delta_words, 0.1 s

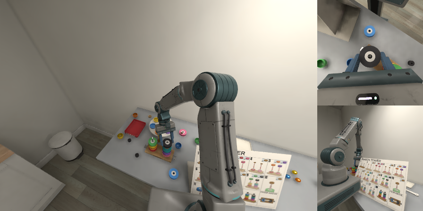R 52 631 398, 14 89 -44, -95 0 -30, 56. Base. Camera 780, 0 65 76, 100 0 0

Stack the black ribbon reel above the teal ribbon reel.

R down 17 near 1 close 10 B500500500
